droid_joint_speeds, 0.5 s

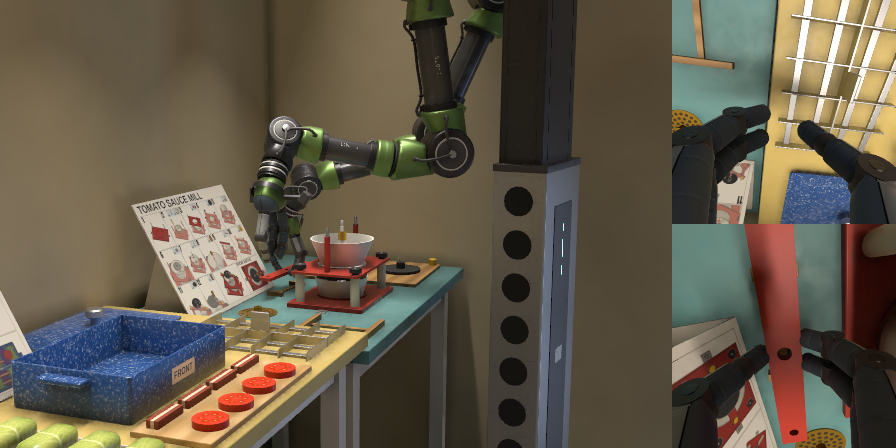R joints -34 16 60 -24 -45 -139, 522 47 58, -5 0 -100, -99 -10 5, 22, tips 0 -20 144, 12 20 146, -12 20 146. L joints 37 -17 118 -36 -83 -117, 282 454 192, 0 0 -100, -21 98 0, 23, tips 0 20 145, 12 -20 146, -12 -20 146. Torso joints 814. Base. Camera -736 1902 536, 51 -85 -16, -86 -51 0

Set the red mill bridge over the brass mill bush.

[-0.11, -0.29, 0.96, 0.13, -0.64, -0.24, 0.94, 0.000, 0.000, 0.000, 0.000, 0.000, 0.000, 0.000, 0.000, 0.000, 0.00, 0.00, 0.00, 0.00, 0.00, 0.00, 0.82, 0.000, 0.000, 0.000, 0.000, 0.000, 0.000, 0.000, 0.000, 0.000, 0.000, 0.000, 0.000, 0.000]
